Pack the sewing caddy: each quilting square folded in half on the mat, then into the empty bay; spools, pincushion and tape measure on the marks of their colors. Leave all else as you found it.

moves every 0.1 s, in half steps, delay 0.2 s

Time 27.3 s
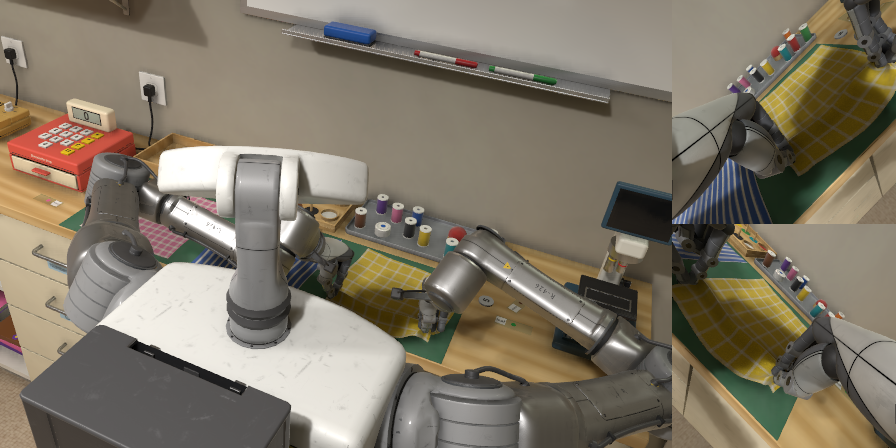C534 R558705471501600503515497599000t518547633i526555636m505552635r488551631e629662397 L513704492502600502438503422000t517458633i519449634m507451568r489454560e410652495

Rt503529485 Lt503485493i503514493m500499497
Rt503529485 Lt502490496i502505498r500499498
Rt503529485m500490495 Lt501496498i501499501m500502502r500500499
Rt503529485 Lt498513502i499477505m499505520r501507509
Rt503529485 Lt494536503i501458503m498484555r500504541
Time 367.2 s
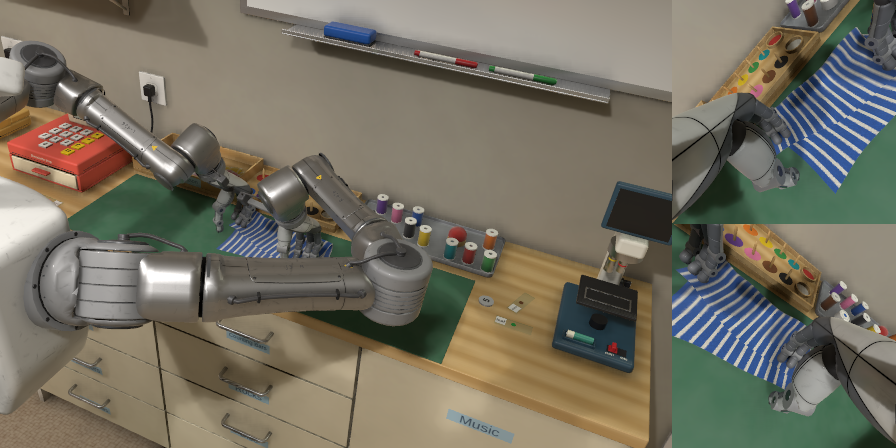C534 R491707515492599485548517586045t514520634i525581635m506581635r489582631e531645428 L453706547489599488435484425045t514480634i525418636m507419635r489418631e358622548

R503500489 L496502476498490501500
R503500489 L494500479501490502500i500501500
R505500488 L494500479501492502500
R506500490500498500500 L496500478498492501500
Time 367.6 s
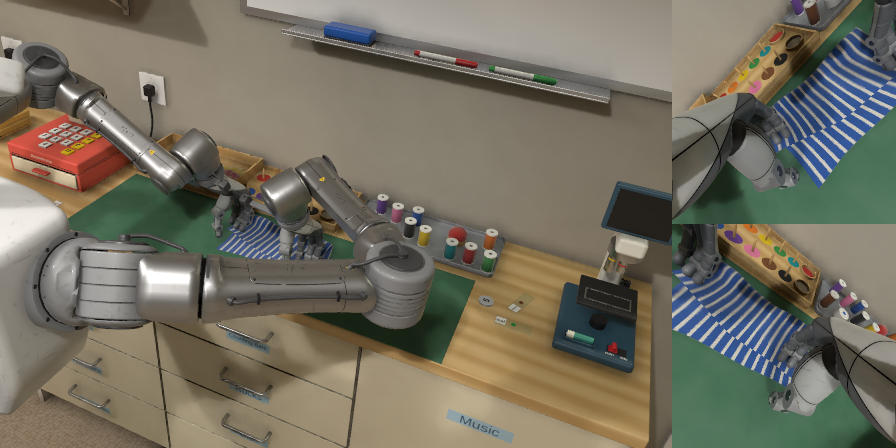C534 R492707514492599485547517586045t514520634i525582635m506581635r489582631e532644426 L453707544490599487441483421045t514480634i525419635m506419635r489418631e359622547

R504500491 L496500478498490501500i500501501m500499500
R503500489 L496500478500490500500e515496494
R505500488 L496500476500490500500
R505500488i500499500 L496502476498490501500
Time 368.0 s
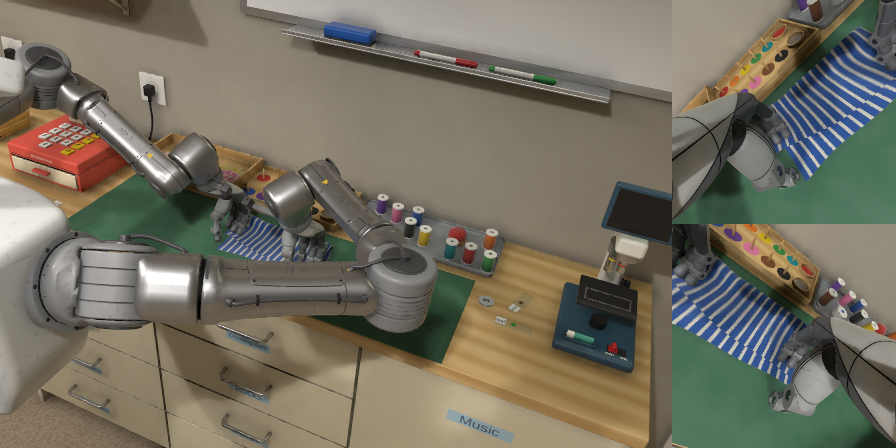C534 R493707512492599485547517587045t514520634i525582635m506581635r489582631e532643423 L453706539491599486446483417045t514480634i525419636m506418635r489418631e361622547

R504500491498498501500 L496502478498490501500
R504500491 L494502479499492502500
R503500489 L494502479501492502500m500501500
R503500489500500500500i499500501 L497502480500492500500
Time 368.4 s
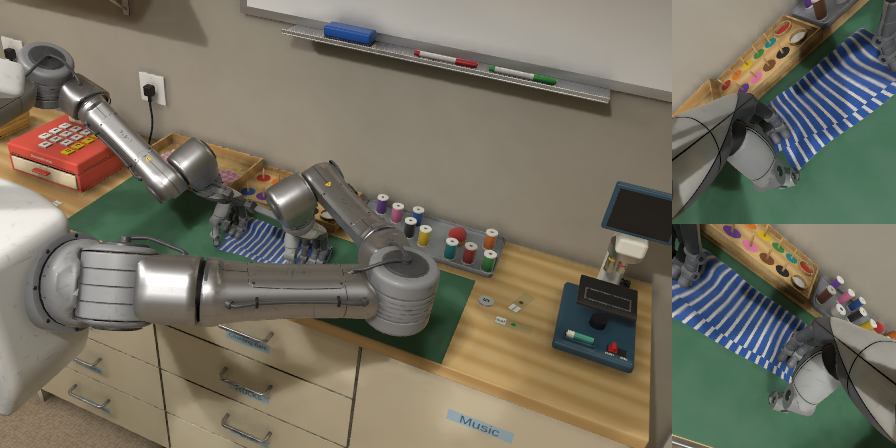C534 R495707510492599485546517587045t514520634i525581635m506581635r489582631e533643421 L452706535492599485453483413045t514480634i525419636m507418635r489418631e363622546

R502500491 L498502484498494501500
R500502494 L497502488498496501500
L496502493
R499502498 Li500501499
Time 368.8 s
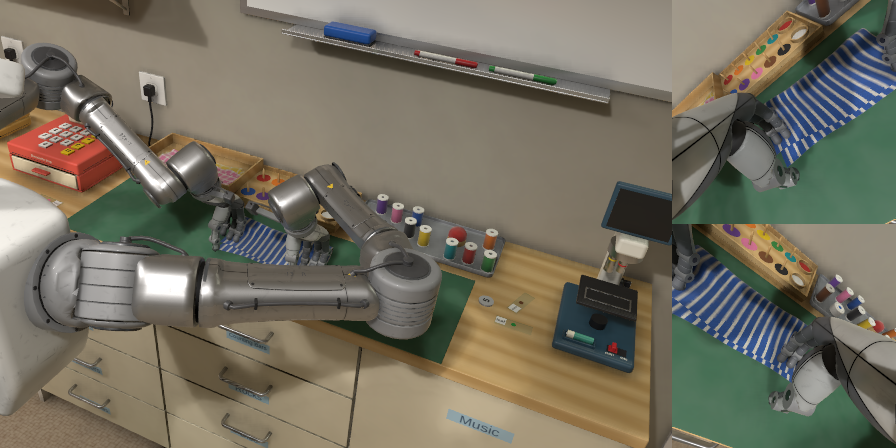C534 R495706509492599485545517587045t514520634i525581636m506581635r489582631e533642419 L452706532493599485456483411045t514480634i525419636m506419635r489418631e364622545

L497502497
hold
Ri500500499
R499502496498498501500 L497500495m500499500
R500502494 L496500493498498501500
R500500492 L497500488
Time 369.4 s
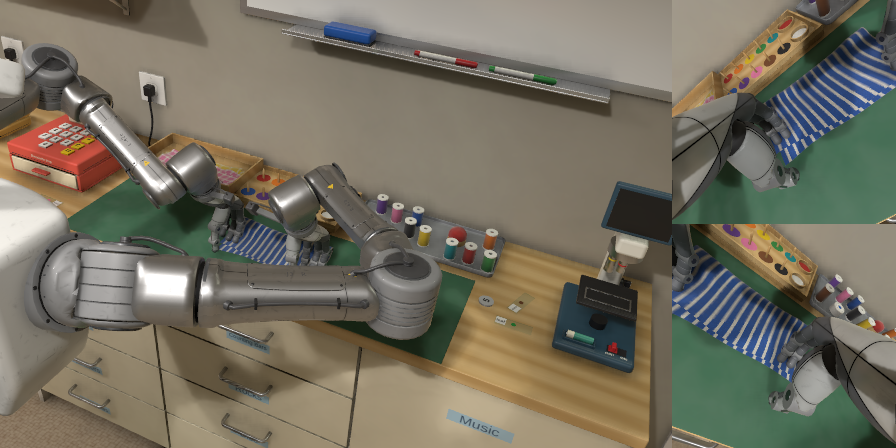C534 R496707508492599485545517588045t514520634i525581635m506581635r489582631e533642419 L452707531493599485457483411045t514480634i525419635m506419635r489418631e364622545

R497500488 L496500485500496500500i500501501
R499500488 L493500481500496500500m500500501
R499500488500498500500 L493500481501496502500i500501501
R499500488m501500500 L493502481499496502500
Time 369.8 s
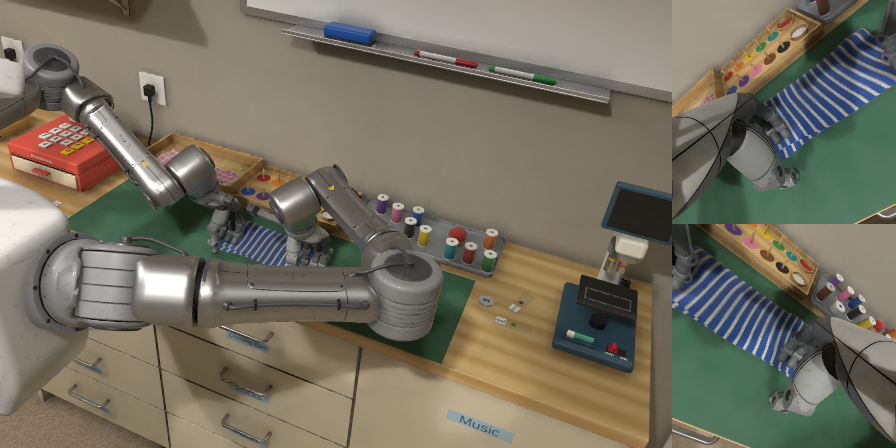C534 R496707507492599485544517588045t514520634i525581635m506582635r489582631e533641417 L452706529493599485459483410045t514480634i525419636m506418635r489418631e365622545

R498500486 L493502479498496501500
R497500488i499499501 L493502481498496501500
R497500490498498499500m500499501 L494504483498496501500
R500500492 L496504485i500502499m500500499
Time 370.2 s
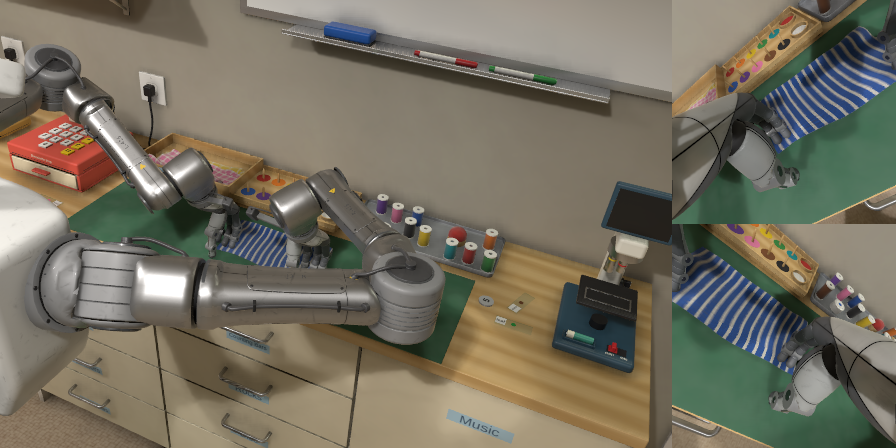C534 R496707504492599485543517588045t514520634i525582635m507582635r489582631e533640415 L451706526494599484462483409045t514480634i525418636m507418636r489418631e366622545

R500502492m499500500 L495502487501498502500
L496502493
hold
L498500499498500501500
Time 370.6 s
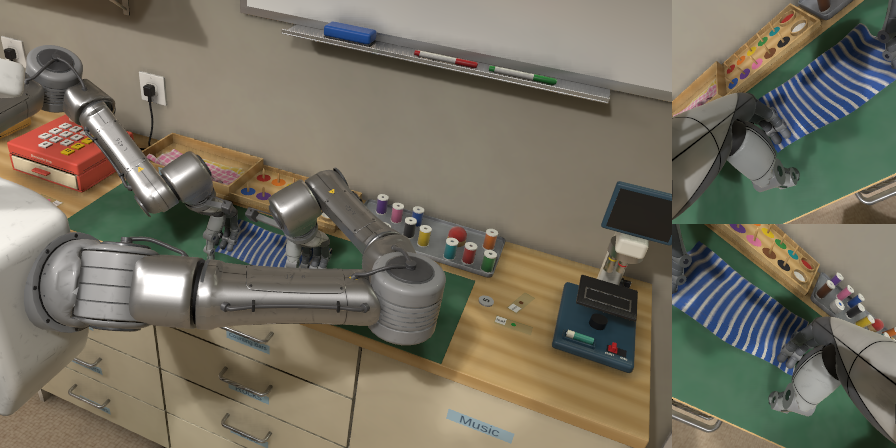C534 R496706503493599485543517589045t514520634i525581636m506581635r489582631e533640414 L450707523494599485464484408045t514480634i525420635m506419635r489418631e367622544

hold
Ri500499499
R497500497
R497492497 L498490499i499500500
R498478501500500500500 L498478501e499482498
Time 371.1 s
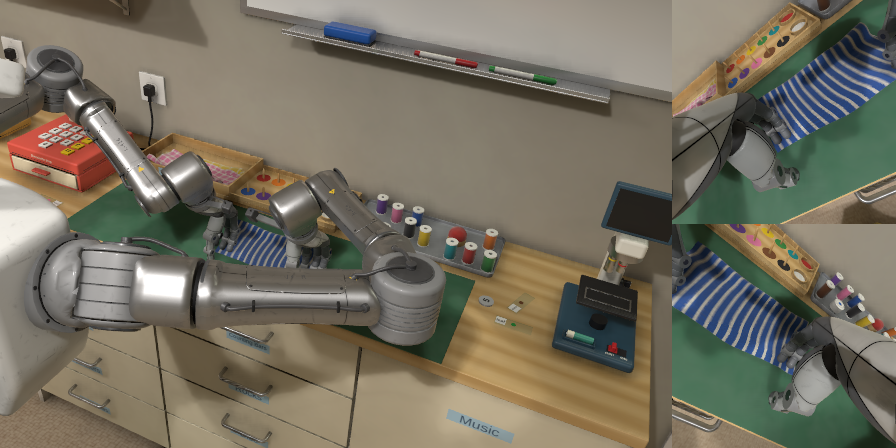C534 R496707503493599485543517589045t514520634i525581635m506581635r489582631e533640414 L450707523494599484464483408045t514480634i525420635m506419635r489418631e367623544

R501464510502498499500 L501464510502502499500i500499500e494472500
R504456522504496499500 L505456519503502497500e492474500
R510462537507496496500i500501500 L513462534507504496500e494480500
R515474550509494496500 L518474547509506496500
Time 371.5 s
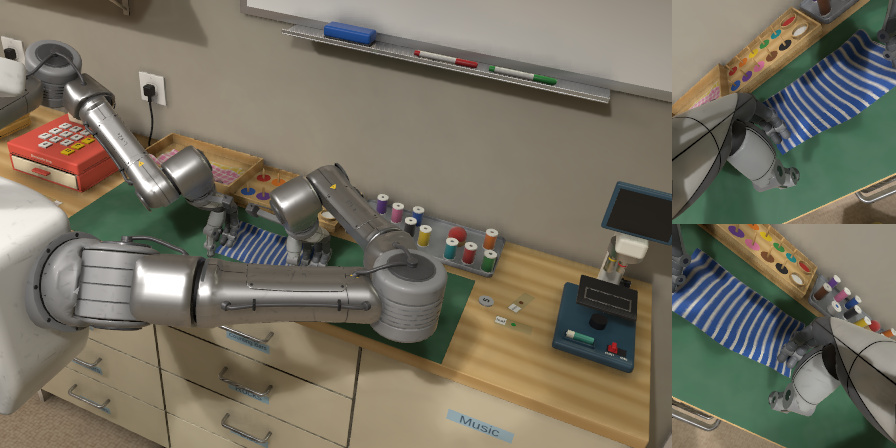C534 R496700505493599486542516590045t514520634i525580635m506581635r489582631e534637415 L451700525494599485463484409045t514480634i525419635m506419635r489418631e366618544

R518486555509494496500 L520488555509508496500
R519494557511496495500 L521494557509506496500
R519498557511498495500 L521498557511506495500
R518500555509498496500 L521500557511506495500e501512502
